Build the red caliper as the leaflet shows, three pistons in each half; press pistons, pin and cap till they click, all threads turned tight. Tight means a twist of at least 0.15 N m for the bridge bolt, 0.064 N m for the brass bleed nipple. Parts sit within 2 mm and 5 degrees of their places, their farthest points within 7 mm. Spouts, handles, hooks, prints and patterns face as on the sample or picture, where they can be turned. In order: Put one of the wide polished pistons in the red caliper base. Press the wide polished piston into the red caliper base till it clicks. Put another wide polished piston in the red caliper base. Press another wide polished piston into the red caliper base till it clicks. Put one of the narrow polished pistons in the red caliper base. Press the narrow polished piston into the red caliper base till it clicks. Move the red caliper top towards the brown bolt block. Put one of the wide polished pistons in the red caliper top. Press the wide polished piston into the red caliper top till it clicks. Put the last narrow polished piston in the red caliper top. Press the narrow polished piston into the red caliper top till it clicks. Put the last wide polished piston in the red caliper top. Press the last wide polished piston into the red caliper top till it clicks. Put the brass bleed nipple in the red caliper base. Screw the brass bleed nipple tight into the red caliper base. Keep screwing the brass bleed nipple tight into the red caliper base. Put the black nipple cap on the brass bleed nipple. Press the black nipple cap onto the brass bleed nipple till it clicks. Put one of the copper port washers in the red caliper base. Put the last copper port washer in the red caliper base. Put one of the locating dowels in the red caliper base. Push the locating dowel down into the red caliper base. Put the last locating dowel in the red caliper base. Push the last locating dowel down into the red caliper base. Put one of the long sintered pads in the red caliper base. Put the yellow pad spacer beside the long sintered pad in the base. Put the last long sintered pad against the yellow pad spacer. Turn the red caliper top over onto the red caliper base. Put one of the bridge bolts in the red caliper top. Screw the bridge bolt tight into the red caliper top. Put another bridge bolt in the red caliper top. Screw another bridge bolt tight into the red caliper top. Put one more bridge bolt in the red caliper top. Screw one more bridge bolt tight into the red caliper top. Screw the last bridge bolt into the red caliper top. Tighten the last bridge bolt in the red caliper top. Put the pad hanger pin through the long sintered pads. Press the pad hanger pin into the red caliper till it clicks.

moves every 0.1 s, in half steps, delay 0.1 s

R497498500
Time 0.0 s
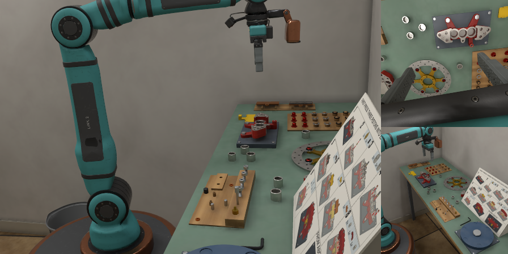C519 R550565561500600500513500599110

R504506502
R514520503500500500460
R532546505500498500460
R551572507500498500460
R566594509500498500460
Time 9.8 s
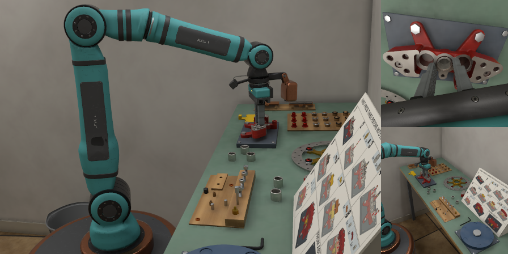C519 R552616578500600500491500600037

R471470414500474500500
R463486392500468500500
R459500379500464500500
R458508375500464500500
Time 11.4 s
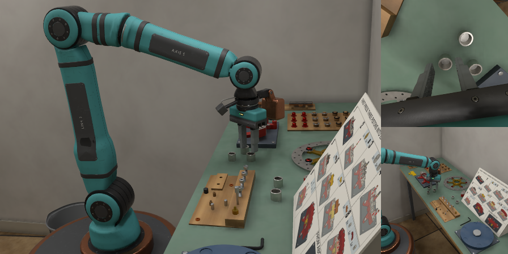C519 R535620528500600500442500582037

hold
hold
R499500501
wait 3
R500508500
R500518500
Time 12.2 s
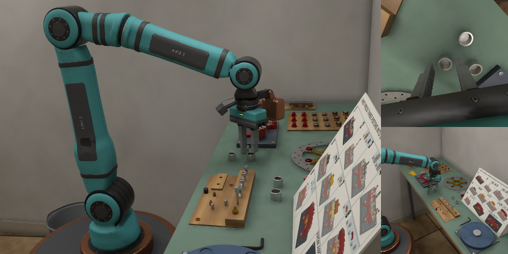C519 R535620528500600500442500582037

R499526501
R499524501
R499516501
hold
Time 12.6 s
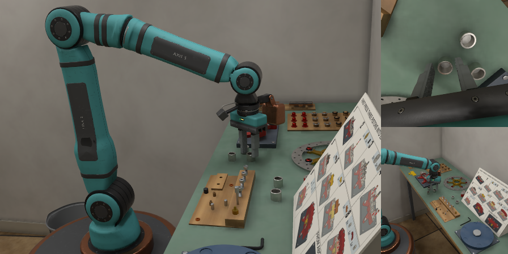C519 R536625528500600500442500582037

hold
hold
R497498500500500497463
hold
hold
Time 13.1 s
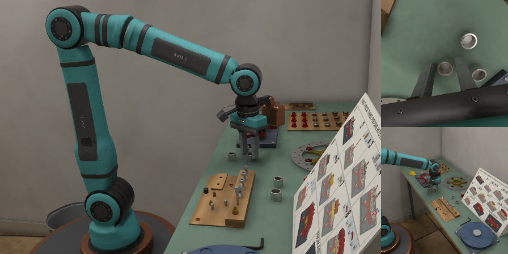C519 R536625528500600500442500582026

R500496500500500500500
R500488500
R500474500
R498448504500498500500
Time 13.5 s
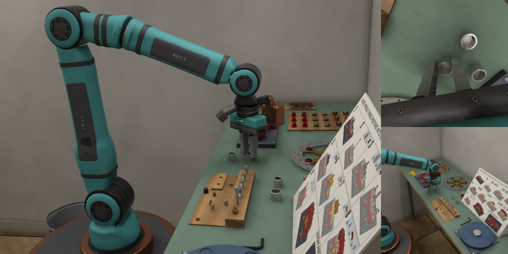C519 R536625528500600500442500582025

R500418511500496500500
R508408534500488500500
R518424568500476500500
R529452600500466500500
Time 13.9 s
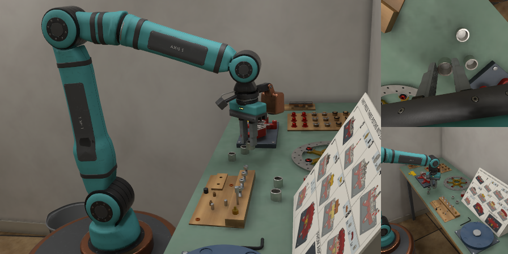C519 R536612531500600500439500579025

R534476620500458500500
R537490628500456500500
R537498631501454501500
R538500630503454500500
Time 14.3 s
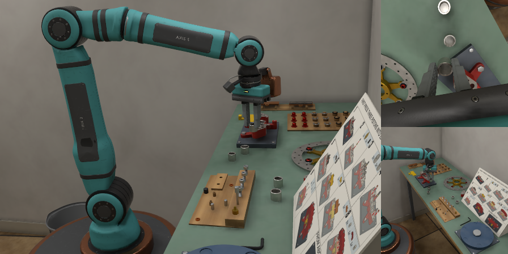C519 R542608550500600499422501562025

R538500630503456500500
R537498628501456499500
R537498625501456499500
R530504607500462500500
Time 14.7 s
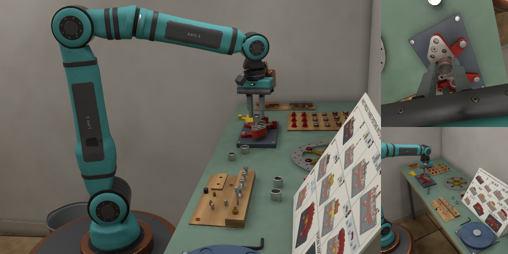C519 R549608572500600499408500540025

R520512575501474501500
R510516543501486501500
hold
R501504504501498499500
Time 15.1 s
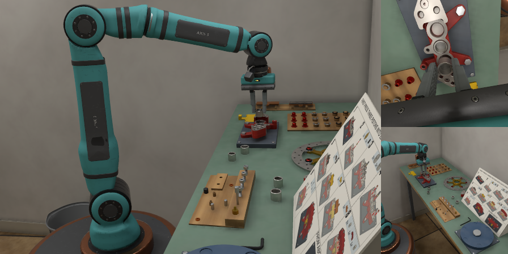C519 R553610585500600500403500526025

hold
hold
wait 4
R497498497
hold
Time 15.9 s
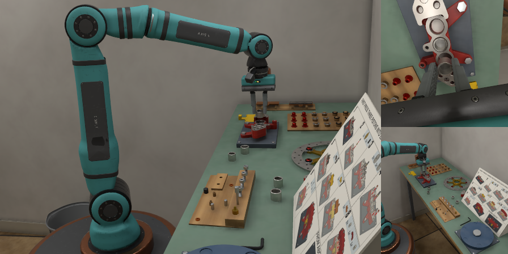C519 R553610585500600500403500525025

hold
hold
R497504500
R497510500
R497516500
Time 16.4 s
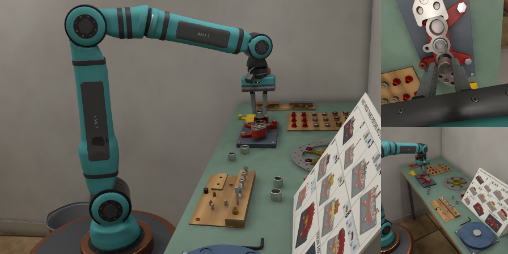C519 R553611585500600500403500525025

R500518500
R500516500
R500516500
R497516500
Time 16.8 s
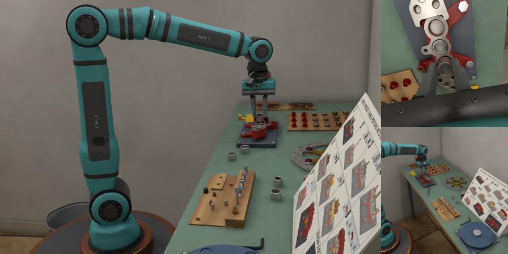C519 R553614585500600500403500525025

R497518500
R497516500
R499514499
R499508499
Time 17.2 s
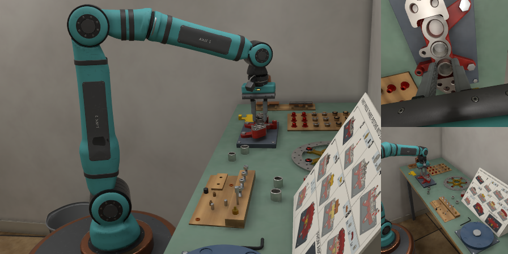C519 R553618585500600500403500525025

hold
hold
hold
R499498499500500500510
R499498499500500500507
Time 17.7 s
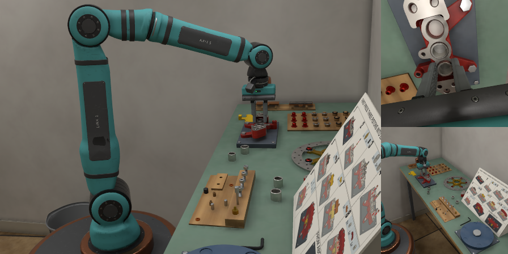C519 R553618585500600500403500525032

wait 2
R497496500
R497490500
R497486500
hold
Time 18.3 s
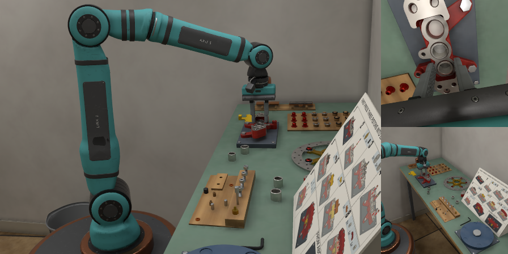C519 R553618585500600500403500525032

R499492499500500500479
R500496503
R500498506
R500504506
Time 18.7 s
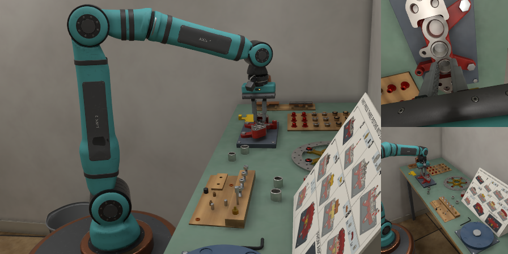C519 R553617585500600500403500525011

R499510501
R497516500
R499520499
R499526499
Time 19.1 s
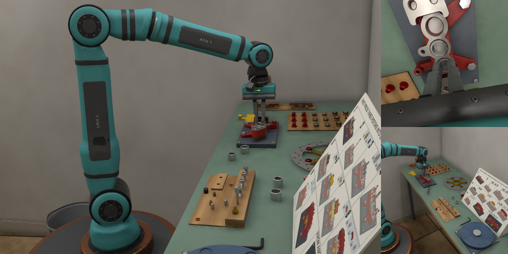C519 R553618586500600500403500525011

R499532499
hold
hold
R499522499
R497512500
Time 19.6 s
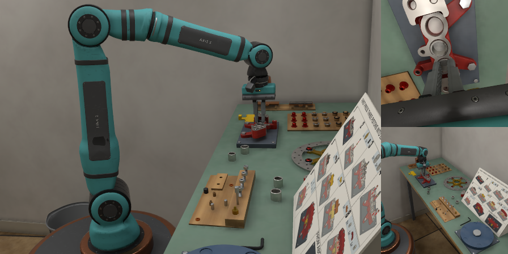C519 R553618586500600500403500525011

R497502500
R497490500
R499478499
R496462496
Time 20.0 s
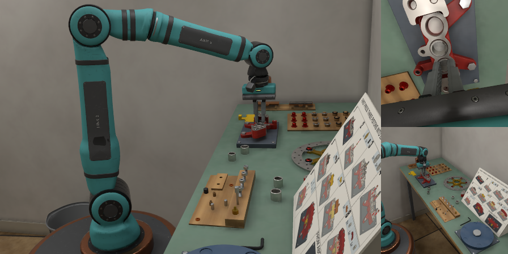C519 R553617586500600500403500525011

R485450478
R471448456500500500522
R456464425
R444486404
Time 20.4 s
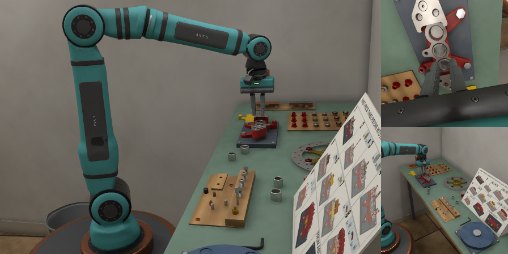C519 R550610580500600500403500525033

R436504390
R433512387
R433514387
R433514387
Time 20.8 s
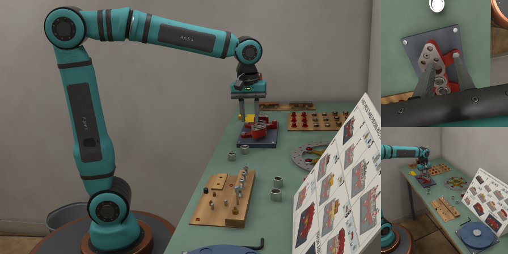C519 R539611561500600501403500525033

R433512387
R433514387
R436518392
R443526403
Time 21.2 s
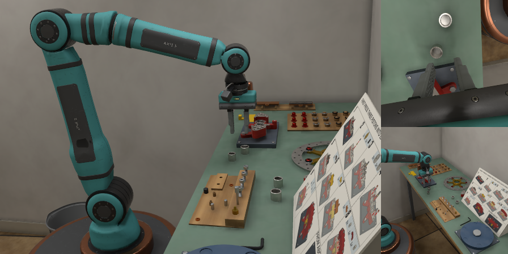C519 R528614542500600501403500525033

R459534431
R477536461
R490528487
R497514497
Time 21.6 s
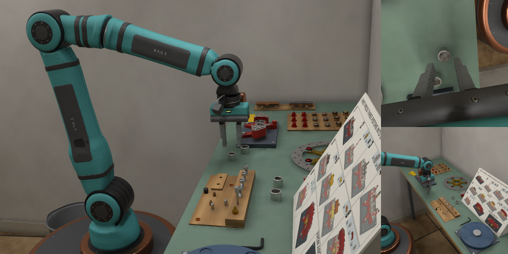C519 R523619533500600500403500525033

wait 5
R499498501
hold
hold
R499508501
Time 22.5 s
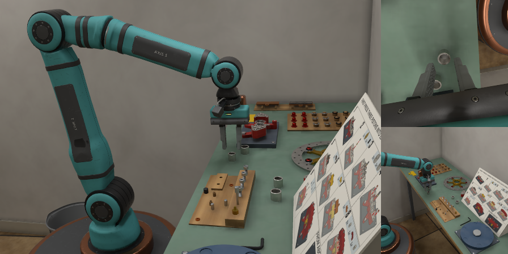C519 R523620533500600500403500525033

R499518501
R499526501
R499526501
R499516501
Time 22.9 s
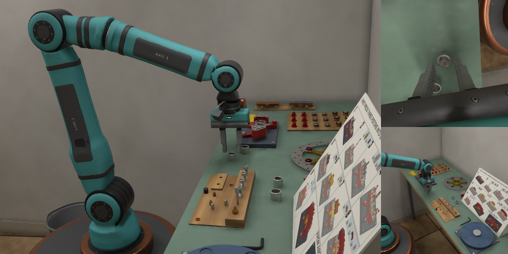C519 R523624534500600500403500525033

hold
hold
R497498500501500499466
hold
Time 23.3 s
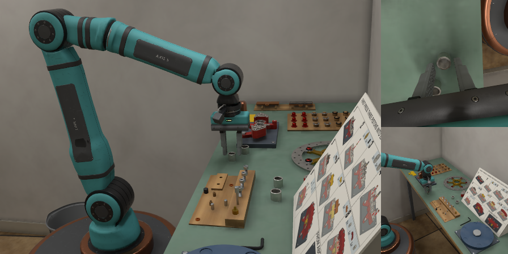C519 R523625534500600500403500525025

hold
hold
R499496501
R499482501
R501464504
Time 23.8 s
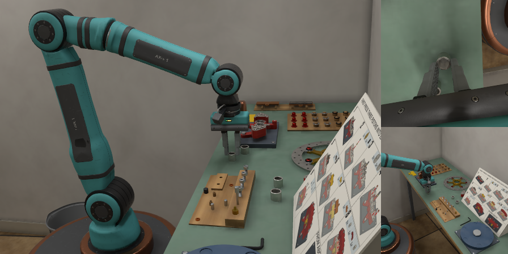C519 R523625534500600501403500525022

R516446526
R536434552
R553436579
R564440596
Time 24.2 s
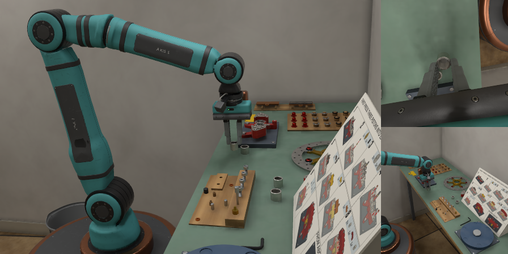C519 R528615541500600500403500525022

R570446605
R571448609
R573450608
R570456605
